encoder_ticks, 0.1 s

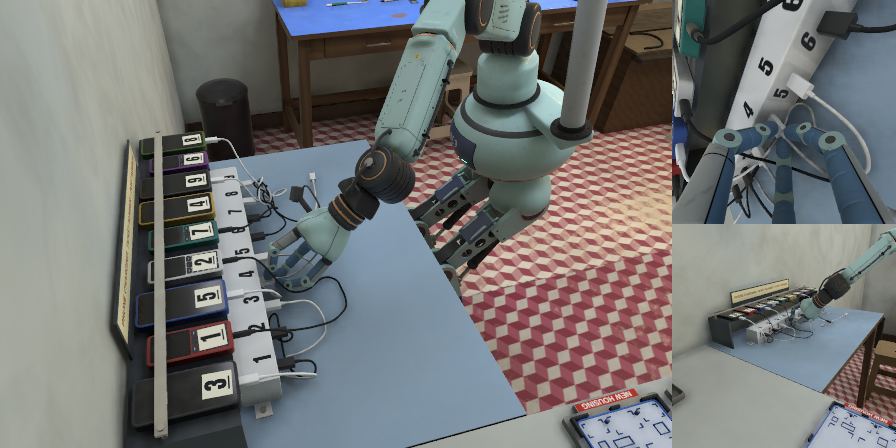R joints -45 53 66 -75 35 -79, 606 469 35, 74 6 -67, -67 4 -74, 7, tips 0 -16 147, 8 5 145, -8 4 145. Torso joints 203. Base. Camera 654 1061 672, -18 -73 -66, -97 25 0
1537,2652,2799,1195,2446,1145,7,0,-16,147,8,5,145,-8,4,145,203,0,0,2048

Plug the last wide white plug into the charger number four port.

1536,2651,2808,1184,2447,1159,0,0,-16,147,0,1,141,0,1,142,203,0,0,2048
